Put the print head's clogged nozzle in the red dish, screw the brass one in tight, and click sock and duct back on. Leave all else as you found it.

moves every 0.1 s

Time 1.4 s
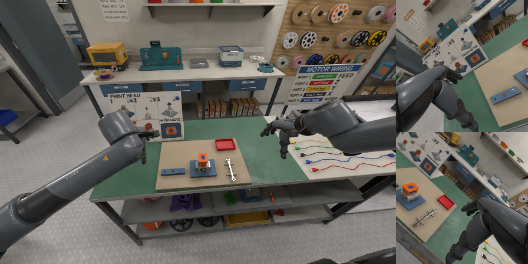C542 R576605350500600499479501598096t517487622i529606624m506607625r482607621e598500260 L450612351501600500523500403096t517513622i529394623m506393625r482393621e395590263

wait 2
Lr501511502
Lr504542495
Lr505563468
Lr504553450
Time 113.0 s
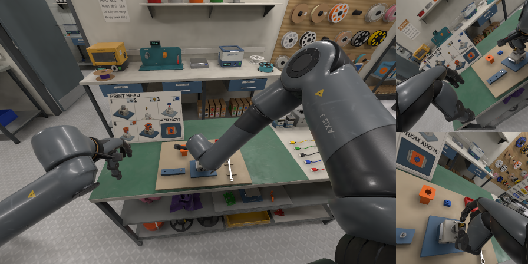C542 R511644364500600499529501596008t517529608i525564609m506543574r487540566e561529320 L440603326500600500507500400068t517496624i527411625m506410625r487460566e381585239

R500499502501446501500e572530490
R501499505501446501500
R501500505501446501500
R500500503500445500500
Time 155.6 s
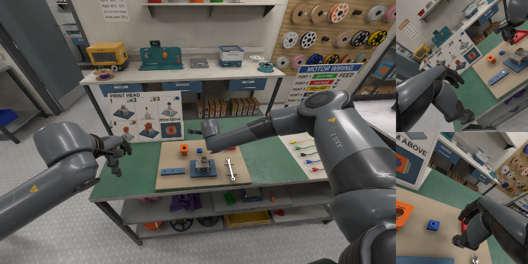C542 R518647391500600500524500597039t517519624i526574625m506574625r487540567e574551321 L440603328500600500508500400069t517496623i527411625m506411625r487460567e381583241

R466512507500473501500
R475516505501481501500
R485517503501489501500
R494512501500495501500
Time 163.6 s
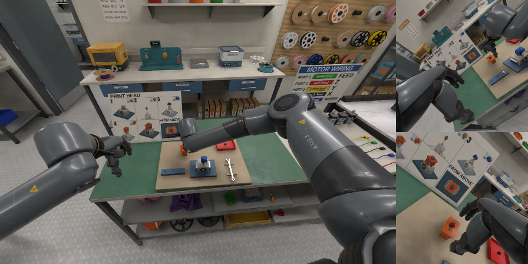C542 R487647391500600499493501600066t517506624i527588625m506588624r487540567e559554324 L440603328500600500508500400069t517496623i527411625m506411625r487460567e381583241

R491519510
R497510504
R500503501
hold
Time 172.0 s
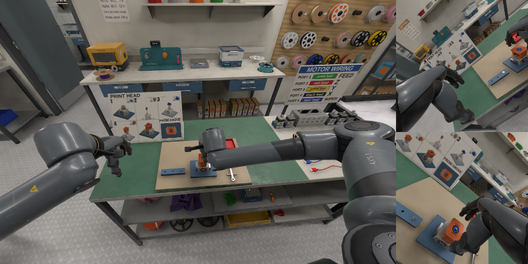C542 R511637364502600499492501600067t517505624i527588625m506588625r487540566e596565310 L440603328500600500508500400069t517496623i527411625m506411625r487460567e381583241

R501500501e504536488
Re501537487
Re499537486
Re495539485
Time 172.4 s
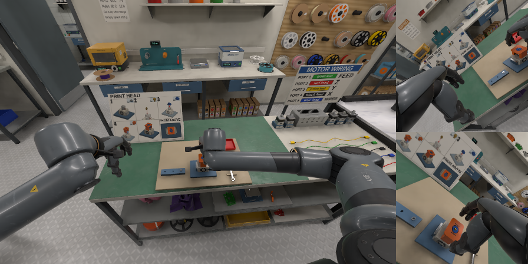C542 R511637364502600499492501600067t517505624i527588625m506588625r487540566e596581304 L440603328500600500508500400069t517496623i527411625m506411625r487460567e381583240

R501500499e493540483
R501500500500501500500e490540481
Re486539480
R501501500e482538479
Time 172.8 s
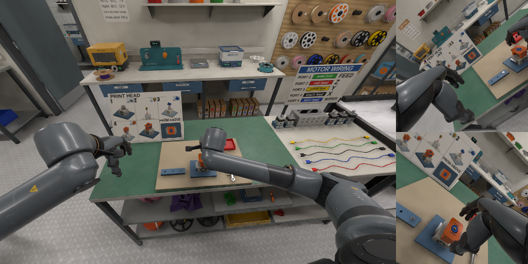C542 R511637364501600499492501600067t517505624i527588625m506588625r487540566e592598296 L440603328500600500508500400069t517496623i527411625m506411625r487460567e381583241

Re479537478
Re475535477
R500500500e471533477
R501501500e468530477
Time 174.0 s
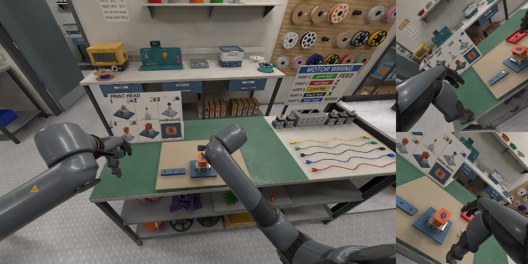C542 R523624353501600500492500600096t517488622i529605624m506605625r487540566e569625270 L440603328500600500508500400069t517496623i527411625m506411625r487460567e381583241

R532469469
R532469470
R531470471e505501492
R524475477e470509492
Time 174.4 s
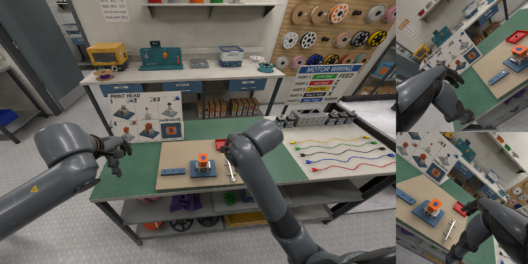C542 R537611340501600500492500600096t517487622i529606623m506607625r487540566e574626264 L440603328500600500508500400069t517496623i527411625m506411625r487460567e381583241

R517482483e426512490
R510490488e418505492
R503495493e451499497
hold
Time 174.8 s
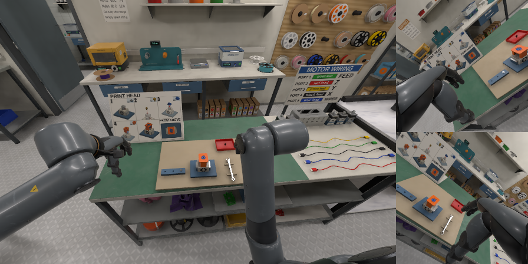C542 R543605335501600500492500600096t517487622i529606623m506607625r487540566e548628260 L440603328500600500508500400069t517496623i527411625m506411625r487460567e382583241

R501499500
hold
hold
hold
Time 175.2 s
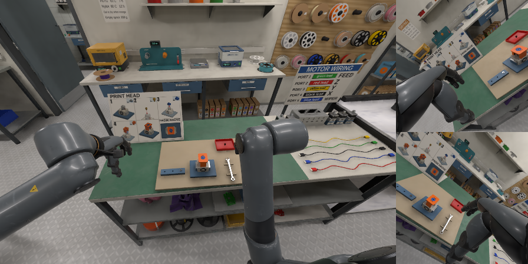C542 R542605335502600500492500600096t517487622i529606623m506607625r487540566e546628261 L440603328500600500508500400069t517496623i527411625m506411625r487460567e380583241

hold
hold
hold
hold
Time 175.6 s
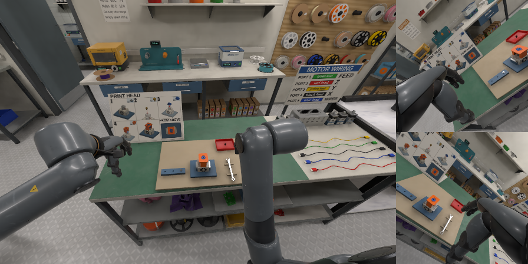C542 R542605335502600500492500600096t517487622i529606623m506607625r487540566e547628261 L440603328500600500508500400069t517496623i527411625m506411625r487460567e381583241

hold
hold
hold
hold
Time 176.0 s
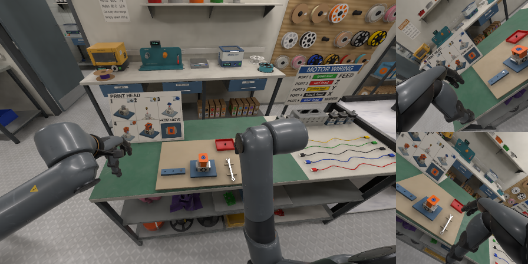C542 R542605335502600500492500600096t517487622i529606623m506607625r487540566e547628261 L440603328500600500508500400069t517496623i527411625m506411625r487460567e381583241

hold
hold
hold
hold
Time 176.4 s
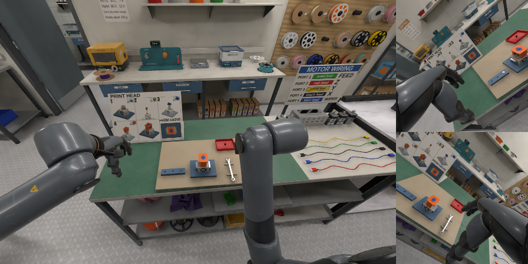C542 R542605335502600500492500600096t517487622i529606623m506607625r487540566e547628261 L440603328500600500508500400069t517496623i527411625m506411625r487460567e381583241

done
